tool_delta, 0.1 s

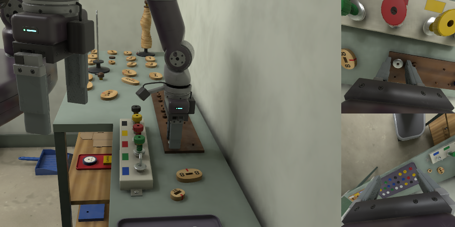R -136 178 422, 0 100 0, 20 0 98, 94. L 29 415 809, -1 100 0, -13 0 99, 40. Base. Camera 442, 2 39 92, 100 -5 0

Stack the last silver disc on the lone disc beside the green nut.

R500500500 L500500500500500500484 B500500500
